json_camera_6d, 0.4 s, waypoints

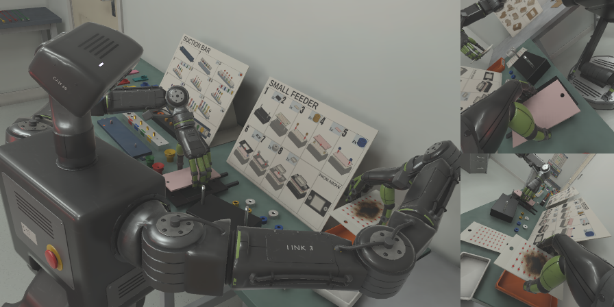R 312 130 1045, -16 84 51, -58 -50 65, 79, tips 15 3 125, 20 97 127, 4 96 125, -12 96 121, -28 95 107. L -121 63 1315, -9 88 47, -56 -43 71, 80, tips 14 0 125, 21 -95 125, 4 -95 125, -12 -95 122, -27 -91 108. Base. Camera 1563, 5 -86 -50
{"right": {"position": [0.312, 0.130, 1.045], "rotation": [-0.802, 0.196, -0.564, -0.576, -0.500, 0.646], "gripper": 0.079, "thumb": [0.015, 0.003, 0.125], "index": [0.020, 0.097, 0.127], "middle": [0.004, 0.096, 0.125], "ring": [-0.012, 0.096, 0.121], "little": [-0.028, 0.095, 0.107]}, "left": {"position": [-0.121, 0.063, 1.315], "rotation": [-0.821, 0.203, -0.533, -0.564, -0.428, 0.706], "gripper": 0.080, "thumb": [0.014, 0.000, 0.125], "index": [0.021, -0.095, 0.125], "middle": [0.004, -0.095, 0.125], "ring": [-0.012, -0.095, 0.122], "little": [-0.027, -0.091, 0.108]}, "base": [0.000, 0.000, 0.000]}

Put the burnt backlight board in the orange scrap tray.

{"right": {"position": [0.337, 0.164, 1.106], "rotation": [-0.801, 0.202, -0.563, -0.581, -0.486, 0.652], "gripper": 0.063, "thumb": [0.014, 0.033, 0.122], "index": [0.021, 0.084, 0.129], "middle": [0.004, 0.084, 0.125], "ring": [-0.012, 0.088, 0.122], "little": [-0.028, 0.095, 0.108]}, "left": {"position": [-0.121, 0.063, 1.315], "rotation": [-0.821, 0.203, -0.533, -0.564, -0.427, 0.707], "gripper": 0.065, "thumb": [0.014, -0.014, 0.125], "index": [0.021, -0.088, 0.126], "middle": [0.005, -0.091, 0.125], "ring": [-0.012, -0.093, 0.122], "little": [-0.028, -0.092, 0.108]}, "base": [0.000, 0.000, 0.001]}
